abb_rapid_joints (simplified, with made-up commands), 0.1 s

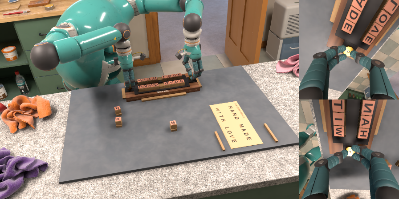R joints 118 78 -77 134 105 -85 120, 371 -174 922, 0 0 -100, 78 -63 0, 8, tips 0 -11 143, 12 14 146, -12 15 146. L joints 118 38 -74 74 -84 93 -139, 566 19 921, 0 -1 -100, -93 37 0, 9, tips 0 11 142, 12 -16 146, -12 -14 145. Torso joints 390. Base. Camera 1116 -920 1605, -52 61 -60, 80 60 -9
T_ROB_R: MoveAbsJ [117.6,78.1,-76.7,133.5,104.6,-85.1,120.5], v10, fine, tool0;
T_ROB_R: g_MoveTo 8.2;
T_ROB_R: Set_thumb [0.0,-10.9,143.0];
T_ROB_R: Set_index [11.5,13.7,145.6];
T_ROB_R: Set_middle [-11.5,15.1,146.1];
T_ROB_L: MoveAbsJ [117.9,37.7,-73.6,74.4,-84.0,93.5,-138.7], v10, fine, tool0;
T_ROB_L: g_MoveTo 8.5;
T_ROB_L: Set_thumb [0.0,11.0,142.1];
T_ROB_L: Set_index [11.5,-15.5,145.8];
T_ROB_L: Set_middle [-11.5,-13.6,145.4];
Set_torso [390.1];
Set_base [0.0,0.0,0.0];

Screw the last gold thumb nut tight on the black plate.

T_ROB_R: MoveAbsJ [117.7,78.2,-76.7,133.7,104.4,-85.0,121.4], v10, fine, tool0;
T_ROB_R: g_MoveTo 0.0;
T_ROB_R: Set_thumb [0.0,1.1,135.9];
T_ROB_R: Set_index [11.5,2.7,140.6];
T_ROB_R: Set_middle [-11.5,3.1,140.1];
T_ROB_L: MoveAbsJ [117.7,37.9,-73.7,74.9,-84.2,93.2,-138.9], v20, fine, tool0;
T_ROB_L: g_MoveTo 0.5;
T_ROB_L: Set_thumb [0.0,0.0,137.1];
T_ROB_L: Set_index [11.5,-2.5,140.8];
T_ROB_L: Set_middle [-11.5,-2.6,140.4];
